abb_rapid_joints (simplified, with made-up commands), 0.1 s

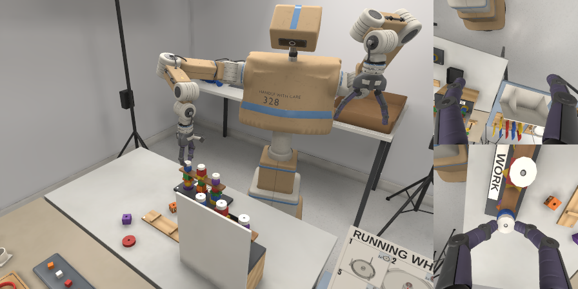R joints 112 50 -118 106 -75 10 152, 376 -361 951, -1 0 -100, 99 -14 -1, 22, tips 0 -19 145, 0 19 146. L joints 154 16 -131 85 -85 59 50, 376 250 1237, 3 0 -100, -1 100 0, 126, tips 0 75 146, 0 -74 147. Torso joints 529. Base. Camera 1353 46 1630, -84 -24 -49, -28 96 1
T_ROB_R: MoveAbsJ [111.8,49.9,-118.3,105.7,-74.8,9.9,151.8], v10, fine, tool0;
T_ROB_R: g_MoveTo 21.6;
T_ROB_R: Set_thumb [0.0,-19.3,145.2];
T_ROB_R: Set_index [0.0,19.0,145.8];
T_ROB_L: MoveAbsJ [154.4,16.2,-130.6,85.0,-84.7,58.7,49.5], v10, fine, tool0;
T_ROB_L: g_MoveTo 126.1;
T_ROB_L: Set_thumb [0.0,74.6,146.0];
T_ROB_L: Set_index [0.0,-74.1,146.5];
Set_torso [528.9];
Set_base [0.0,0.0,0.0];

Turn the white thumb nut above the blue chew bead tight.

T_ROB_R: MoveAbsJ [113.7,49.4,-120.6,106.0,-73.5,10.8,152.4], v100, fine, tool0;
T_ROB_R: g_MoveTo 25.5;
T_ROB_R: Set_thumb [0.0,-22.3,145.2];
T_ROB_R: Set_index [0.0,22.0,145.8];
T_ROB_L: MoveAbsJ [154.4,16.2,-130.5,85.1,-84.7,58.6,49.6], v10, fine, tool0;
Set_base [-0.1,0.3,0.0];
